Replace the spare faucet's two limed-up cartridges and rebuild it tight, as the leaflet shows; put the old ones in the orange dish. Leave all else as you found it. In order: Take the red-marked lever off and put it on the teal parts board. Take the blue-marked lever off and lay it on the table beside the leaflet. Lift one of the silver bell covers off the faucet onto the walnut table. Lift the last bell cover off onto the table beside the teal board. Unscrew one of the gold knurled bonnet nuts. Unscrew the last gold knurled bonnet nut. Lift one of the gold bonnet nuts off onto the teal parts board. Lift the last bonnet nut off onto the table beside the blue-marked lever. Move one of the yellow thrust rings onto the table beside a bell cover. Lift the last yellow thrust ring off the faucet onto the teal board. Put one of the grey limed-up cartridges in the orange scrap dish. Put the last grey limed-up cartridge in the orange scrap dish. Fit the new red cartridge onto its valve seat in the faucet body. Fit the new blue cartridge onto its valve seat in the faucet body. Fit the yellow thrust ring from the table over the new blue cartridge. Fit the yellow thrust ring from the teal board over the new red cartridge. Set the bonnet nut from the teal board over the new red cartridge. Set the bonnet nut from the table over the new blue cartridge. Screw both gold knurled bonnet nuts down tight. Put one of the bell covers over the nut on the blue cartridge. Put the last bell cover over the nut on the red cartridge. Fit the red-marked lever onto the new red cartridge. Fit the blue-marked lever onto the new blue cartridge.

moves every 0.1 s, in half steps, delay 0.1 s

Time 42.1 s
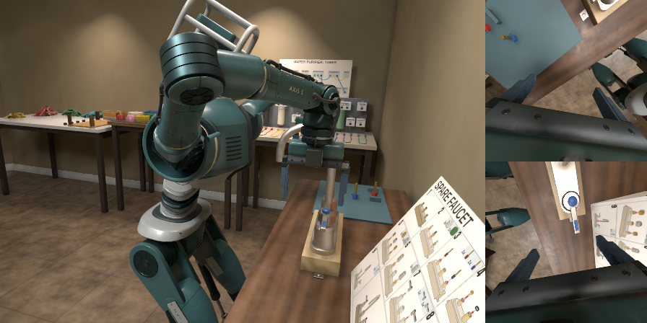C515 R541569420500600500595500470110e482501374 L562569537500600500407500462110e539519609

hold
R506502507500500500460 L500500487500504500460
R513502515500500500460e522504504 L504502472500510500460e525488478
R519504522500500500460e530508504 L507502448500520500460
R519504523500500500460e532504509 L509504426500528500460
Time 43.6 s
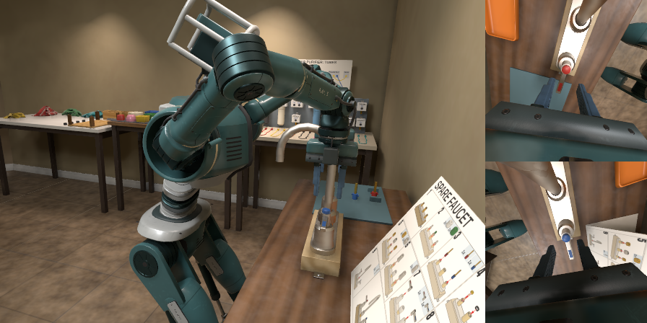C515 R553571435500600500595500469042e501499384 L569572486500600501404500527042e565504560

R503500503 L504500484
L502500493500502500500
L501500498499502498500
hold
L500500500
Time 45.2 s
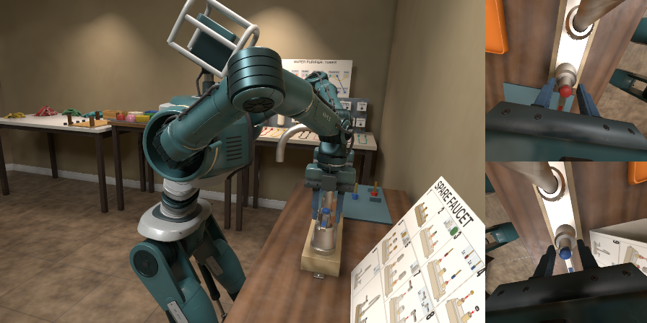C515 R553588435500600500595500469042e506504384 L568587485499600500405499531042e569510557

R500504500 L500504500
hold
R500500500500500500460 L500500500500500500460
R500500500500500500460 L500500500500500500460
R500500500500500500460 L500500500500500500463
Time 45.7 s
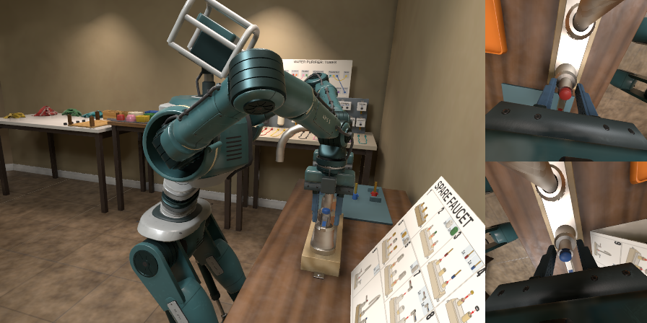C515 R553589435500600500595500469036e507505384 L568588485499600500405500531033e570511556

hold
hold
hold
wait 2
R500482500 L498484501
R499464498 L499468502e489480505
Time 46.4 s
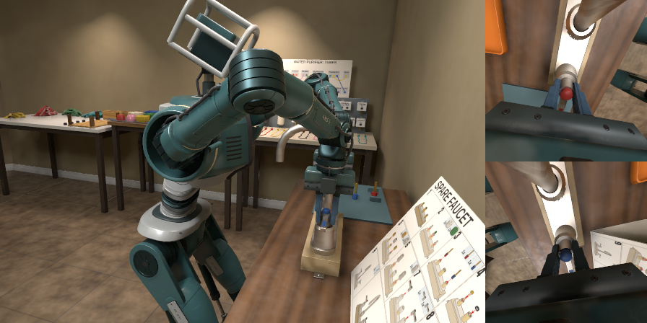C515 R553588435500600500595500469023e507505384 L568588484500600500405500531023e570511556

R497448488 L498454509
R491446471501500498500e458484483 L500456521498500501500
R484474440506500498500e439506457 L502474543496500501500
R478508413510500497500e428546434 L506496563492500502500
R474528397510500499500e419572424 L508518577490500503500
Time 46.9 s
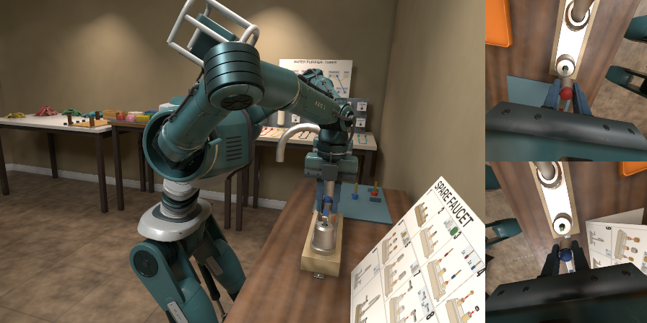C515 R550580424502600504595500469023e493506375 L569579493499600496405500532023e566509568

R473530395510498497500e417584433 L509530585490500503500
R474528397510498497500e418580447 L509540587490498503500
R476530397510500497500e420566463 L507548581491498505500
R478546404510500497500e430558475 L505560567489500505500
R482564420512500497500e444562481 L505570553488500503500
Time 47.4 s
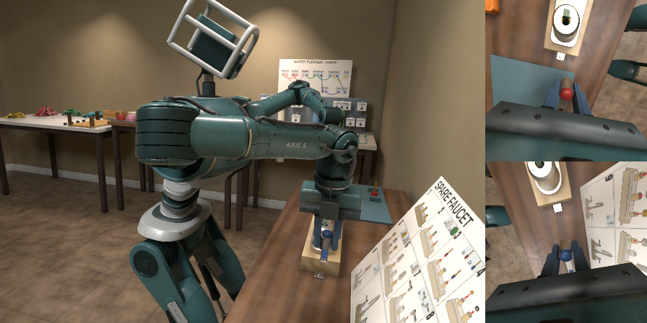C515 R544587399504599513595500469023e476523363 L570589512496599487405500531023e559518589

R488586447510500497500 L503578532490500503500
R494600473509500495500 L501578516492500502500
R500590492507500496500 L500568506494500502500
R502570499505500496500 L501552502494500502500e502536506
R501546502 L500534500e502528501
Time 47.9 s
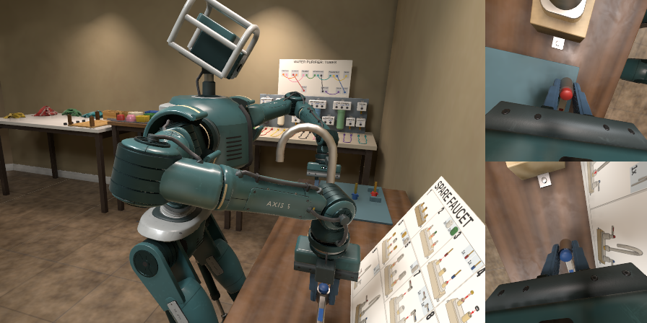C515 R542609389507597522595500470023e468535360 L571608518493598479405500531023e556530598

R501528502500500500515 L500522500498498501514
R500512500 L499510498
L500504500
hold
hold
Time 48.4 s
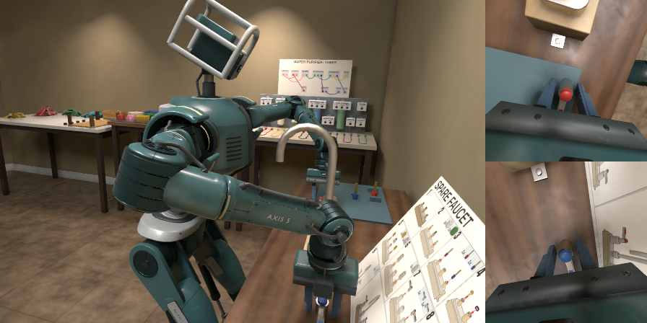C515 R542615389507597522595500470038e469537360 L571612518493597478405500530037e556534598

hold
R499484496500504500500 L501486504501504498500
R498464492498508501530 L502468506503508497500
R498434492497514503500 L502444508503514497500
R498416501495520506500 L504426505505520496531
R507416529495524506500 L500420487505524496500
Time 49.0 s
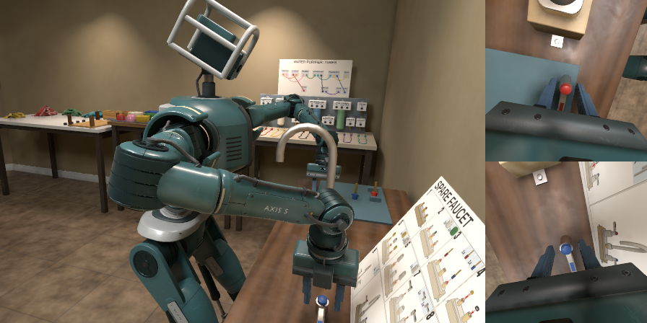C515 R542605388507598520593501462055e466535360 L571603519493598480407501538037e554531600

R514430561493526506500 L497424463507526496500
R519440580493526506500 L494430445507526496500e534448444
R522446587493526506500 L493436433507528494500
R522448589495526506500 L490442426507528494500
R522450589495528506500 L491452419505526496500
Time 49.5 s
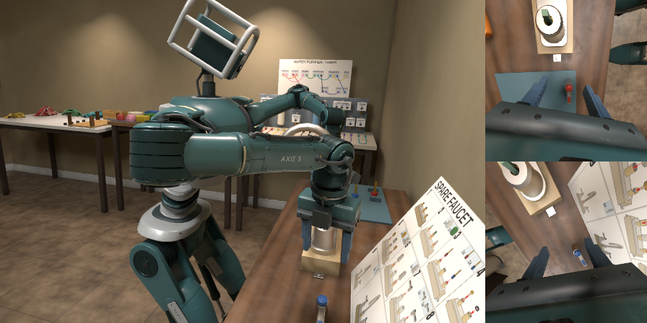C515 R546587405507599512581502442068e479525363 L570585507494599488419502559068e562519585

R523454593495526506500e577446535 L490466417505526496500e532462409
R524466595493524506500e582444545 L491484419505526494500e527470409
R524486595493526504500e584454552 L493508427507528494500e524486413
R522510589495528504500e581468555 L496530443507528494500e522502425
R514540561495528506500 L498546465505526494500
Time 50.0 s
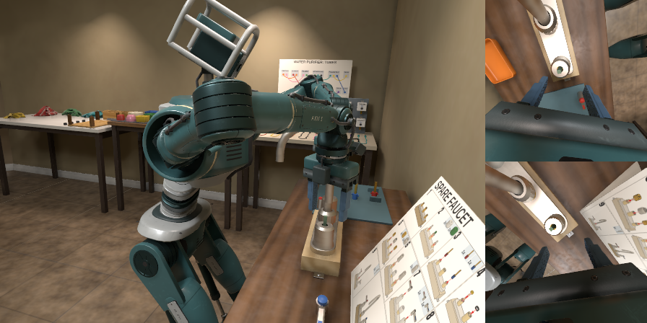C515 R552579428504600506567501426068e497514372 L568579489496600495435501576068e569513566

R505562525495528506500 L500556485505526494500
R501570504495526504500 L499560498505524494500
R499566498495520504500 L500554500503518495500
R499550498497512503500 L501540502501510498500
R502532499 L501526502
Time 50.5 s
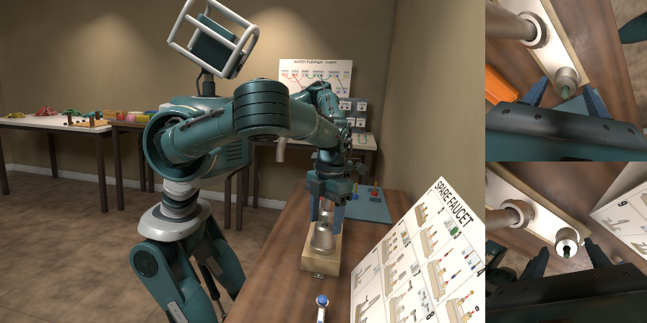C515 R553595436500600500547500412068e510517379 L568594484500600500453500588068e573520556

R502514499 L500514500
hold
R498500499
R498500499500500500460 L500498500500500500460
R500500500500500500460 L500498500500500500460
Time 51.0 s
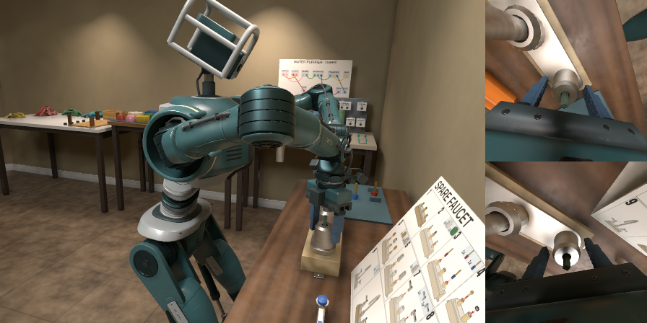C515 R553598436500600500546500411068e511518379 L568597484500600500454500589068e573521556

R500500500500500500460 L500500500500500500460
R500500500500500500460
R500500500500500500490
R500500500500500500490
R500500500500500500490 L500500500500500500460
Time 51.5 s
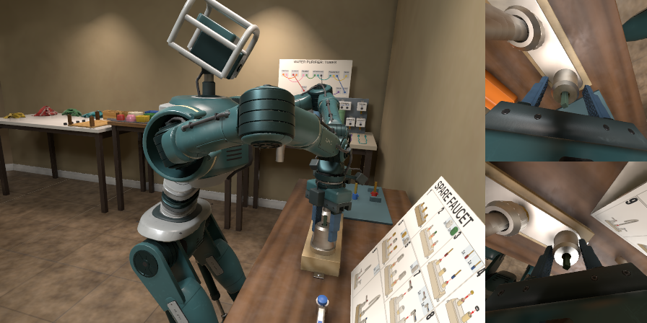C515 R553598436500600500546500411049e511518379 L568597484500600500454500589058e573521556

L500500500500500500460
L500500500500500500490
L500500500500500500490
L500500500500500500490
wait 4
R500484500500504500500e494486502 L500488500500506500500e496486499
R500464500500510500500e490478503 L500474500500510500500
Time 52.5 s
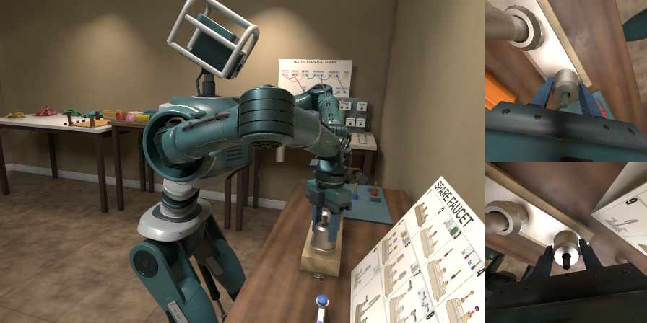C515 R553598436499600500546500411049e511518379 L568597484500600500454500589049e573521556

R501442502500514500500e484470501 L500454500500516500500
R501430502500518500500e479466500 L500442500500522500500
R499422502500520500500 L500434500500524500500
R495426497500520500500 L500434500500526500500
R484444480500520500500 L509442502500528500500
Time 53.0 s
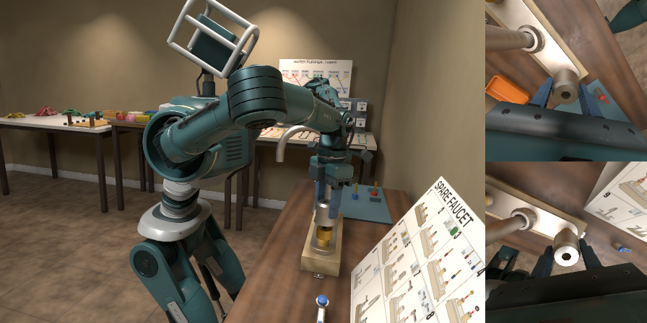C515 R553579436500600500530500405049e505509380 L568581484500600500474500596049e571514558

R469468459500522500500 L521454502502528499500
R452496437502522499500 L540476503502526499500
R439518422500520500500e413526446 L559498503499526498500
R436528417501520502500e406534449 L574522503499528498500
R436528419501520502500 L581538505502528499500
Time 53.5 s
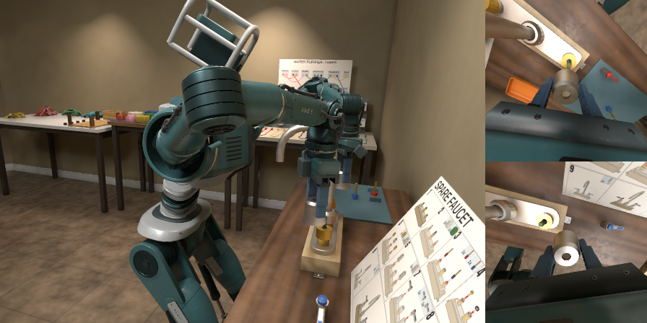C515 R542578421500600500513500401049e491511371 L578576485500600500496500600049e571515559

R436530417500520500500 L579550506502528499500e512532492
R436534419498520501500 L569558507499528498500e512534492
R444552429499522502500 L554570505499530498500e512538492
R456572442501524502500e431574485 L538580503499528498500e512542490
R472590462500522500500e460566491 L523584501499526498500e509542489
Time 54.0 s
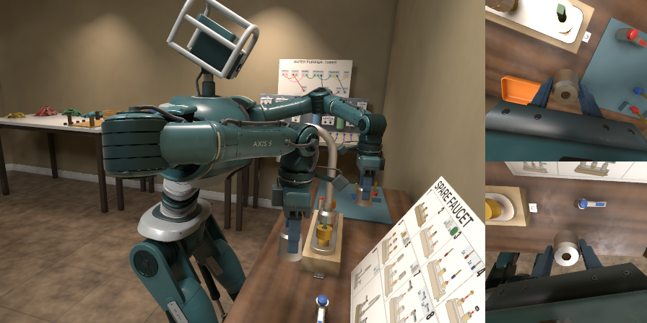C515 R525590400500600501491501400049e462530360 L596594486500600500525500597049e575526557

R488598481498520501500e486546494 L508580500499524498500
R497584497498516501500 L502566501500518500500
R500564500500512500500 L501548502500512500500
R500542500 L500530500
R500526500499502498515 L498520501499502498515
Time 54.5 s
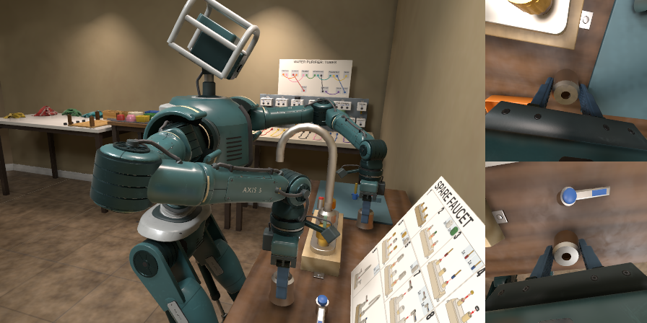C515 R524609397499600500478500402049e461537360 L597609486500600500538500592049e576534555

L500510500
R500502500
hold
hold
R500500500
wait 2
R500486500500502500500 L500486500500504500500
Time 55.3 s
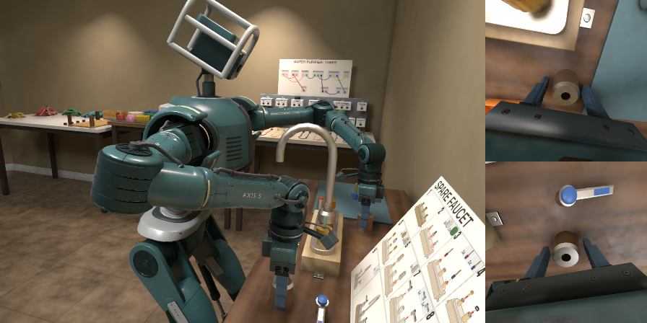C515 R524611397500600500478500403064e462538360 L597610486501600500539500592064e576535555

R501466502500508500500 L500470500500510500500
R504438505500514500500 L498446499500516500500
R507420510500520500486 L494428500501522502486e494466508
R521420529500524500500 L483418499501528502500e492456507
R538430551501526502500 L470418496500530500500
